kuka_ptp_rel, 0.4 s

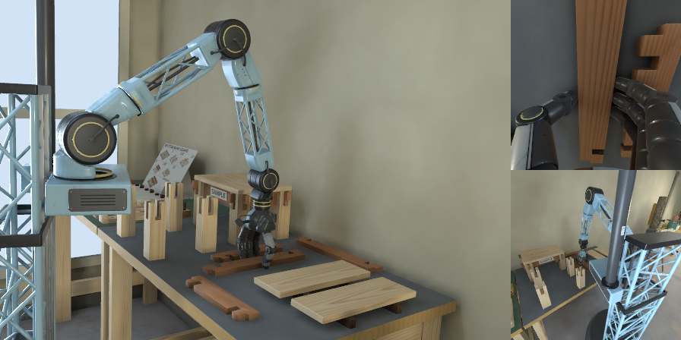R joints -13 49 2 115 -1 16 -93, 611 151 24, 0 2 -100, -32 95 2, 60, tips 0 -44 176, 30 39 178, 0 39 178, -30 39 178. Torso joints 637. Base. Camera 107 -1370 565, 30 94 -15, 95 -29 5

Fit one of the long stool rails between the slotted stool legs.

PTP_REL {A1 0.03, A2 -0.10, A3 0.01, A4 0.09, A5 -0.01, A6 0.01, A7 -0.01}
GRIP(39.7)
SET_thumb({thumb_x 0.0, thumb_y 22.6, thumb_z -7.5})
SET_index({index_x 0.0, index_y -9.4, index_z -3.0})
SET_middle({middle_x 0.0, middle_y -9.3, middle_z -2.9})
SET_ring({ring_x 0.0, ring_y -9.4, ring_z -2.9})
